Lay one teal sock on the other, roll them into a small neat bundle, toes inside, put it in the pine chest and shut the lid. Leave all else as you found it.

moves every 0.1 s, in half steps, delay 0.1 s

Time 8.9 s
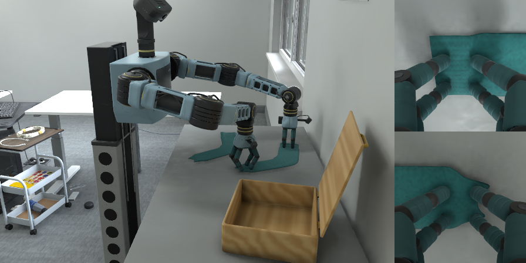C519 R542657597501600500405501468022t519481631i519519631m481519631r481481631e504584533 L597657654501600500475500403021t519518631i519481631m481481631r481518631e532586691

Lr500501500
hold
Li500499500
Ri500501501m500501501
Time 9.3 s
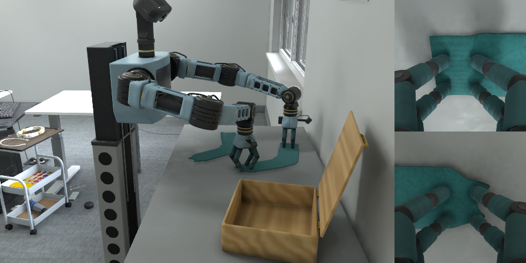C519 R542657597501600500405501468022t519481631i519519631m481519631r481481631e504584533 L597657654501600500475500403021t519519631i519481631m481482631r481519631e532586691

Rr500499501 Lm500499501r500501501
Lm500498501
hold
R500510500t500505500i500496500m500496500r500504500 Lt500496501i500504501m500504501r500496501
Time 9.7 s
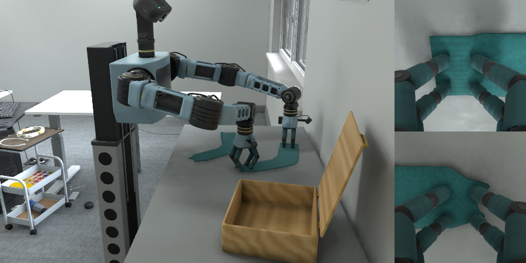C519 R542657597501600500405501468022t519481631i519519631m481519631r481481631e504584533 L597657654501600500475500403021t519519631i519481631m481481631r481519631e532586691

R503508501i500495500m500495500r500505500 L498508496t500496500i500504500m500504500
R505506502t500505500 L497506493t500495500i500504500m500505500r500495500
R510504502t500505500i500495500m500495500r500504500 L496506491t500494500i500505500m500505500r500495500
R510504502t500504500i500496500m500496500r500504500 L495506489i500505500m500505500r500495500
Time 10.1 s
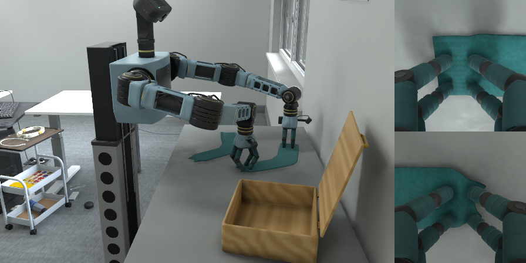C519 R542657597500600500405500468012t519486631i519514631m481514631r481486631e504585534 L597657653500600500475500403014t519514631i519485631m481485631r481515631e532586691

R510504502t500504500i500496500m500496500r500504500 L496506491t500495500m500504500r500496500
R507504501t500504500i500496500m500496500 L496506491t500495500i500505500m500504500r500496500
R505504502t500504501i500496501m500496501r500503501 Lt500495500i500504500m500504500r500496500
R503502501i500496501m500496501r500503501 L497502497t500495500i500504500m500504500r500496500
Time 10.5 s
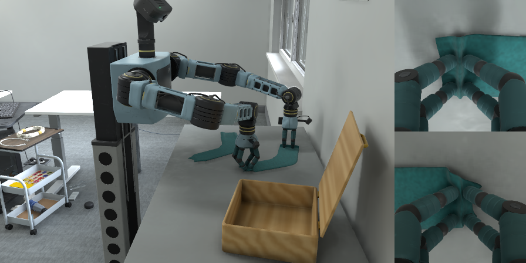C519 R544657598500600500405500468004t519491630i519511631m481511631r481490630e504585534 L597657652500600500475500403004t518509631i519489631m481489631r481510631e532586690

R498488501t500504500i500495500m500495500r500503501 L496490502t500495500i500505500m500504500r500496500
R496470502t500506500i500494500m500494500r500504501 L493472505t500494500m500505500r500495500
R494442502i500492499m500493499r500506500 L490442506t500499499i500507499
R488416507500498500500t500502499i500497499m500492499r500507499 L482414509500498500500i500503499m500507500r500494500
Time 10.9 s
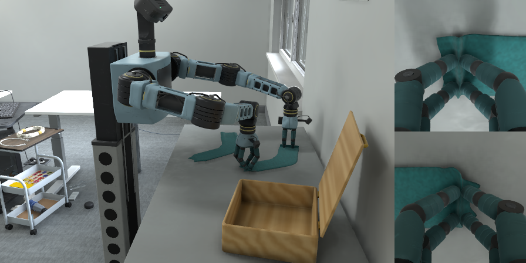C519 R544655598500600500405500468000t519493633i519510633m481508633r481492632e504583534 L597655652500600500475500403000t518506633i519489633m481491632r481508632e532584693

R477398512t500505498i500493498m500494498r500505498 L470396517m500508499r500492499
R466394518500494500500t500516492i500477488m500477488r500521489 L457390526500496500500t500498499m500506499r500496499
R457408526500490500500t500526485i500464476m500464475r500535476 L437406541501492502500t500487494i500519490m500519489r500480489
R447428533500486500500t500533478i500456464m500456463r500543464 L418426553501486502500t500477487i500534478m500534476r500466476
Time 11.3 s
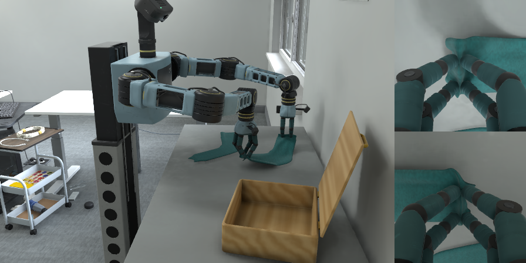C519 R542642599500600500406500467000t519493633i519509633m481508633r481492633e504578533 L594642654501600500475500403001t518507632i519491632m481491634r481508634e531579699

R438450539498484501500 L403448564501484502500t500470480i500542466m500543463r500457463
R431464542498484501500 L395462569501482502500t500471480m500543464r500458464
R428480545499484503500 L390476574499482503500e432484604
R425490544501482502500 L388488574500482504500i500541467
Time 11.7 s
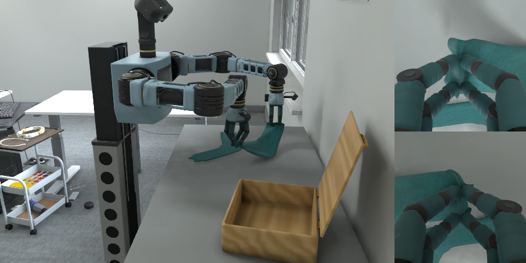C519 R533632605501600500408501460000t519493633i519508633m481507633r481493633e505574534 L581632662502600500483500402000t518506631i519492632m481492633r481507633e524575715

R425500544501482502500 L387500573500482504500t500472481
R427508543501482502500 L387510573502482504500
R427514543501484502500 L388516570502482504500
R429516542500484500500 L392518568502484504500
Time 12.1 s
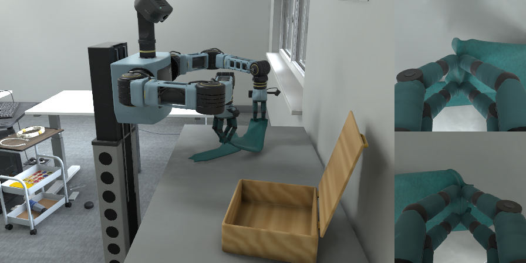C519 R522631612500600500413500452000t519493633i519508633m481507633r481493633e507574537 L564631674502600500492500400000t519506631i519492632m481492633r481507633e512574730

R437516537500486500500 L405516559499486503500
R451514529500488500500 L424514547501488502500
R468508517 L449510530
hold
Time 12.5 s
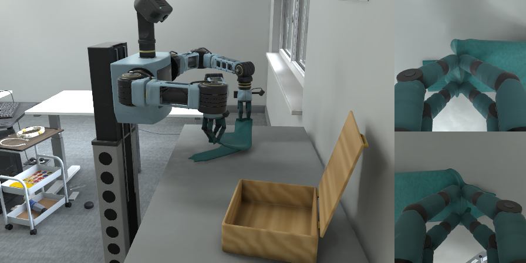C519 R512634618500600500417500444000t519493633i519508633m481507633r481493633e509575542 L548634684501600500500500400000t519505630i519492632m481492633r481507633e496574741

hold
hold
hold
hold
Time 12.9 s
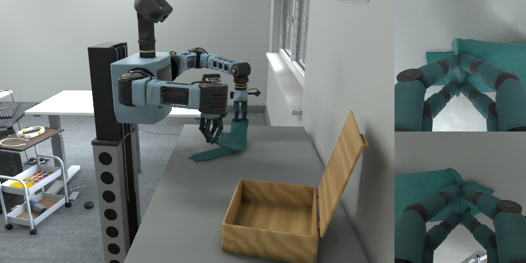C519 R511634619500600500417500444000t519493633i519508633m481507633r481493633e509575543 L546635685500600500502500400000t519505630i519492632m481492633r481507633e495574742

R497500499
hold
hold
hold
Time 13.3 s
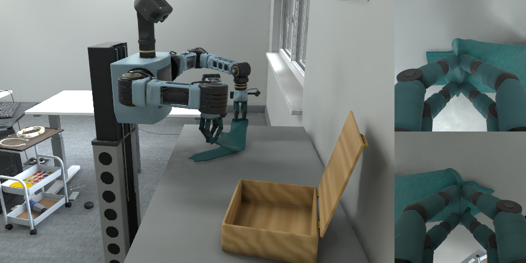C519 R511635619500600500417500444000t519493633i519508633m481507633r481493633e509576543 L546635685500600500502500400000t519505630i519492632m481492633r481507633e495574742

hold
hold
hold
hold
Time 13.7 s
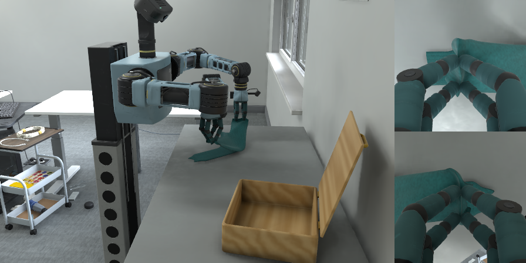C519 R511635619500600500417500444000t519493633i519508633m481507633r481493633e509576543 L546635685500600500502500400000t519505630i519492632m481492633r481507633e495574742

hold
hold
hold
hold
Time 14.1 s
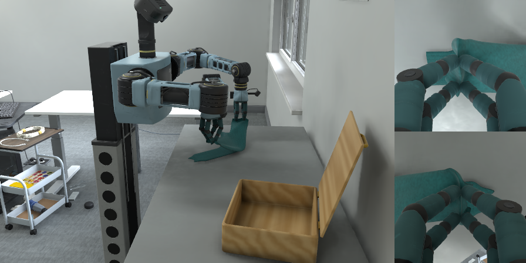C519 R511635619500600500417500444000t519493633i519508633m481507633r481493633e509576543 L546635685500600500502500400000t519505630i519492632m481492633r481507633e495574742

R487524505 L487524505
R474550511 L475548513
R460568519 L461566520
R452572524 L452572524
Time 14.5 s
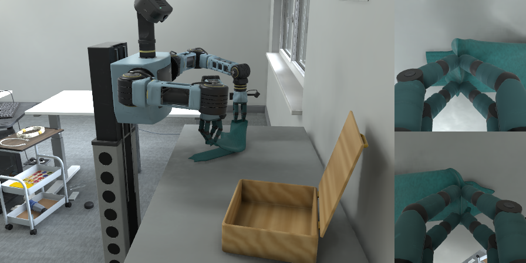C519 R509637620500600500417500444000t519493633i519508633m481507633r481493633e509577544 L545637686500600500502500400000t519505630i519492632m481492633r481507633e494574742

R448570526 L448570526
R448568526 L448566526
R458562519 L458560519
R469552515 L469552515
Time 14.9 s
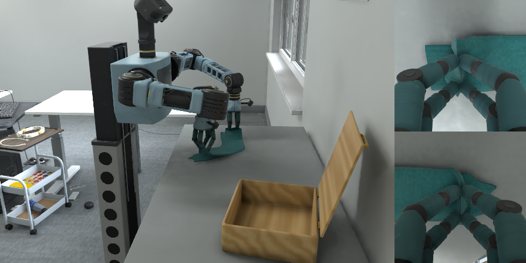C519 R501650624500600499417500444000t519493633i519508633m481507633r481493633e510584550 L537650690500600500502500400000t519505630i519492632m481492633r481507633e486575745

R482536508 L482536508
hold
L494506500
hold
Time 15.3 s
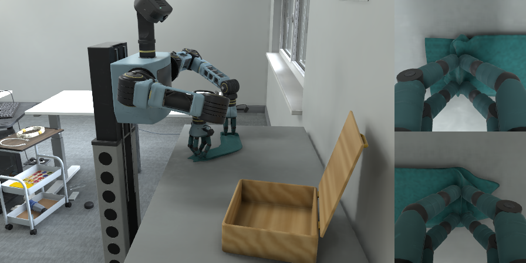C519 R499655626500600500417500444000t519493633i519508633m481507633r481493633e509586551 L535655692500600500502500400000t519505630i519492632m481492633r481507633e485576745

hold
hold
hold
hold
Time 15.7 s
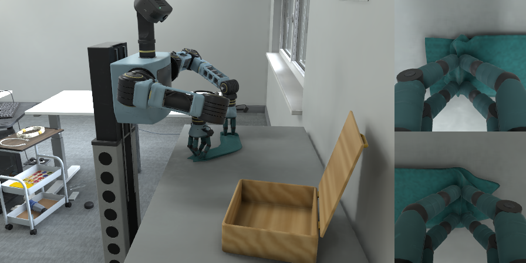C519 R499656626500600500417500444000t519493633i519508633m481507633r481493633e509587551 L534655692500600500502500400000t519505630i519492632m481492633r481507633e485576745

hold
hold
hold
hold
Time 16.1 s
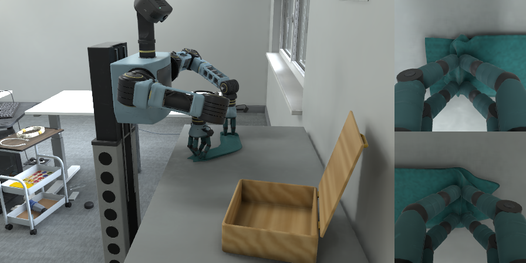C519 R499655626500600500417500444000t519493633i519508633m481507633r481493633e509587551 L534655692500600500502500400000t519505630i519492632m481492633r481507633e485576745

hold
hold
hold
hold
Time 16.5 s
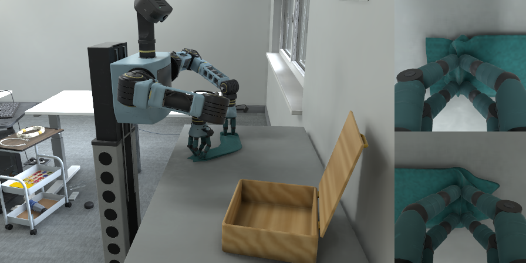C519 R499655626500600500417500444000t519493633i519508633m481507633r481493633e509587551 L534655692500600500502500400000t519505630i519492632m481492633r481507633e485576745

hold
hold
hold
hold
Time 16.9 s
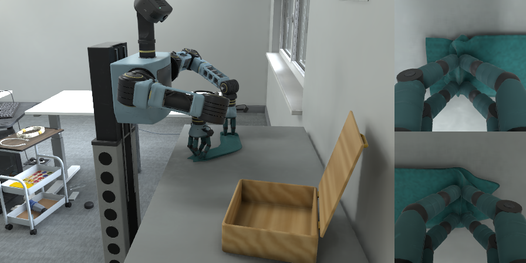C519 R499655626500600500417500444000t519493633i519508633m481507633r481493633e509587551 L534655692500600500502500400000t519505630i519492632m481492633r481507633e485576745

hold
R494498496t500528481i500460469m500461469r500539470 L499500503t499476485i500537472m500539470r500462470
R491496493t500512491i500479486m500480485r500520486 L499498507t500492494i500519488m500520486r500481486
R488488492t500491498i500505497m500506497r500494497 L498488512t500512500i500494498m500494497r500507497
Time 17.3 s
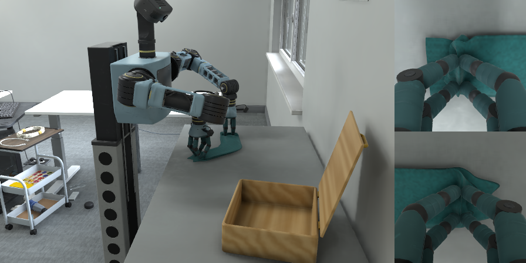C519 R498655626500600500417500444000t519493633i519508633m481507633r481493633e509587551 L534655692500600500502500400000t519505630i519492632m481492633r481507633e485576745

R489476489t500483499i500516499m500516498r500483499 L498474512t500520501i500485499m500484498r500516498
R499454481t500481500i500519500m500518499r500481500 L498458510t500521502i500482500m500481500r500519500
R510432472t500487501i500515501e499458466 L496444502t500513501i500485501m500485501r500515501
R524408460t500496500i500506500m500507500r500494500 L495426487t500504500i500494500m500494500r500506500
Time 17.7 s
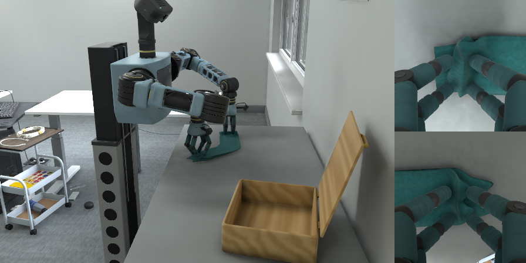C519 R497651624500600500417500444029t519477631i519521631m481521631r481479631e509584548 L534652694500600500502500400029t519524631i519479631m481478631r481521631e482574746

R531388450m500501500 L492416471500502500500t500499500i500499500m500499500r500501500
R529382434t500501500r500501500 L492426460500514500500m500501500
R520384418 L489448453501526502500
R499410397 L488470449501536502500
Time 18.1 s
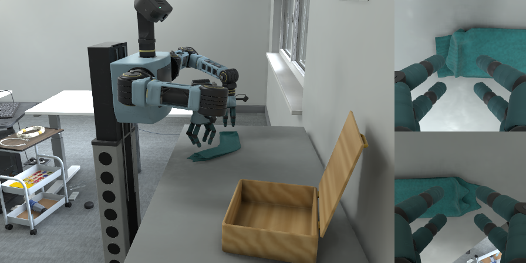C519 R501637617500600500417500444034t519475631i519525631m481524631r481475631e508576541 L534641691501600500500500400033t519525631i519475631m481475631r481525631e482573746

R482438378 L487482443501540502500
R490466366 L484488435500542500500
R508484358 L484490429500542500500
R527494355 L482494425500542500500
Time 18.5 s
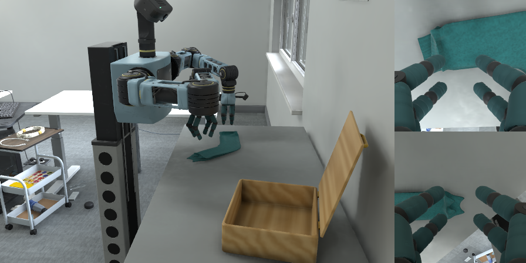C519 R501625601501600501418501443033t519475631i519525631m481524631r481476631e499571524 L532637683500600500481500402032t519524631i519476631m481476631r481524631e488574744

R535500354 L484496424498542501500e566506471
R531502351 L484496424498544501500e568502465
R524502347 L484494424498544501500
R509500345 L481494423500544500500
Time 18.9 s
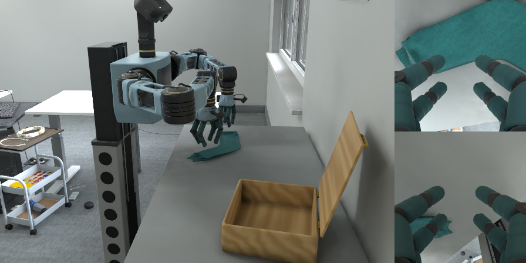C519 R507625576500600501418500443033t519475631i519525631m481524631r481476631e476572503 L530637670500600500456500410032t519524631i519476631m481476631r481524631e500575739

R496500344 L481496423500542500500
R480500346 L481496423500542500500
R467502347 L480498426498542501500
R453502350 L477498427498542501500
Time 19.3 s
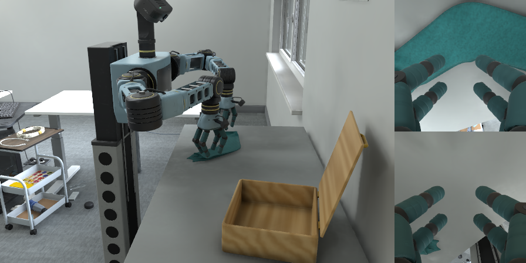C519 R507625553500600501418501443033t519475631i519525631m481524631r481476631e452572495 L527636658500600501437500422032t519524631i519476631m481476631r481524631e511576731

R442502355 L472500432497542499500
R428500363 L465502430499538498500
R416500370e344500532 L455506428499532498500
R404500377e348502545 L438510424
